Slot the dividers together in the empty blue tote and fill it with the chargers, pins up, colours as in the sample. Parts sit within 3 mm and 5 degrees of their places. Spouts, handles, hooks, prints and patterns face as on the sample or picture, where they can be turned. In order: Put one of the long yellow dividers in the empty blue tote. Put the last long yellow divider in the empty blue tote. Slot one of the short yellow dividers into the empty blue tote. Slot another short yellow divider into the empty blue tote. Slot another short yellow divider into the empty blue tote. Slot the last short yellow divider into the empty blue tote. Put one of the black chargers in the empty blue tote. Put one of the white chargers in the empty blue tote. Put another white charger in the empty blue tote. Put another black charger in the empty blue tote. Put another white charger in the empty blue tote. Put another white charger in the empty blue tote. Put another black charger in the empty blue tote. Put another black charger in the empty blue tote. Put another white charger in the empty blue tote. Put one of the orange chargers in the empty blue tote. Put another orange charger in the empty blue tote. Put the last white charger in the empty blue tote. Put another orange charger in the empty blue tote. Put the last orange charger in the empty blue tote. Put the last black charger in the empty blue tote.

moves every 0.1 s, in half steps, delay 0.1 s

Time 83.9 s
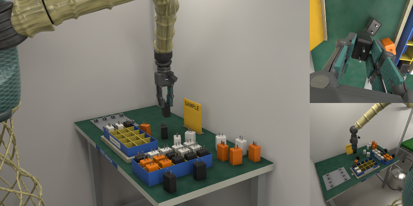C517 R499627663500600501406500465029e502490572

R381496467499486502500e490470506
R381504467499486502500e489476515
R391514470499488502500e490490526
R406524474499490502500e491500532
R438530483e493506528
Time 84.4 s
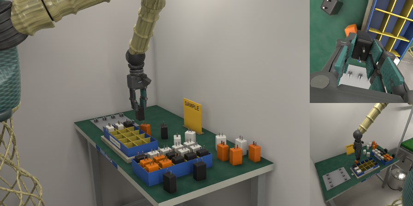C517 R470629654499600501411500454029e499484577

R466530490e497514521
R487518495e501514510
R497506498
hold
hold
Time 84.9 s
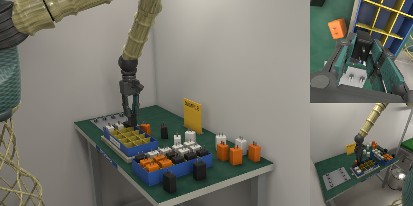C517 R465634653499600501412499453029e499486579

hold
R501524503497500501500
R501550505496498502500
R501564505e503550527
R500562504e503548523
